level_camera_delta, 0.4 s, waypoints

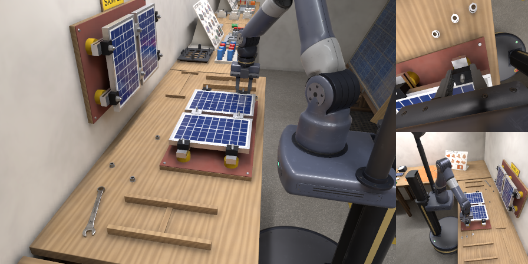R 188 532 1195, -1 100 0, 98 1 -20, 35. Base. Camera 604, 0 52 86, 100 -1 0

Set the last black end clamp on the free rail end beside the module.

R500499500500500500512 B500500500
